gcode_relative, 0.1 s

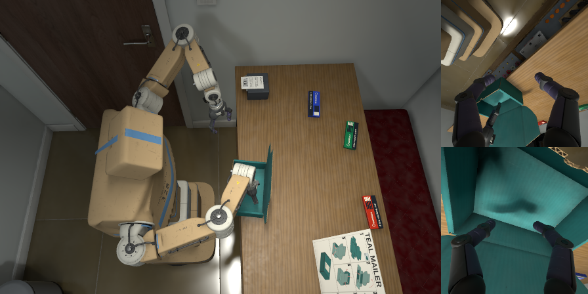R 453 2 68, 19 5 -98, -23 97 0, 67, tips 0 -42 146, 0 42 147. L 320 290 167, 15 -15 -98, 71 71 0, 72, tips 0 45 146, 0 -44 147. Base. Camera 337 -390 1501, -2 39 -92, 100 -1 -3

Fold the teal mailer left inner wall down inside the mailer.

T1 G91 G1 X2.3 Y-0.3 Z-6.1 A0.1 B-0.3 C-3.5 S67.0
T2 G91 G1 X0.0 Y0.0 Z0.0 A0.0 B0.0 C0.0 S72.3
